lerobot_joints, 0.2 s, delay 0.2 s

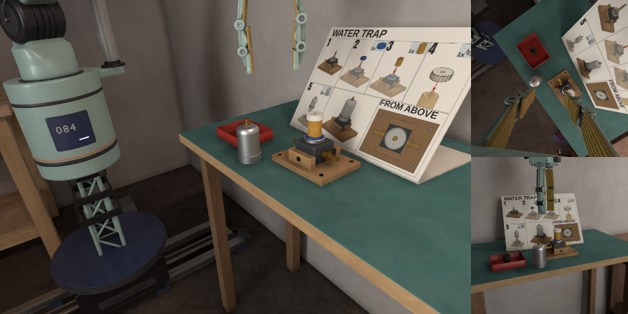R joints -29 37 97 0 46 71, 732 386 235, 1 1 -100, 67 74 1, 80. Torso joints 162. Camera 1244 -16 330, -78 45 -43, 53 84 -9
{"j1.pos": -28.8, "j2.pos": 36.7, "j3.pos": 96.8, "j4.pos": 0.1, "j5.pos": 45.7, "j6.pos": 70.7, "grip.pos": 46, "t1.pos": 162.1}

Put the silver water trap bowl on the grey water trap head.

{"j1.pos": -28.1, "j2.pos": 33.9, "j3.pos": 103.2, "j4.pos": -0.1, "j5.pos": 42.8, "j6.pos": 32.9, "grip.pos": 46, "t1.pos": 162.1}
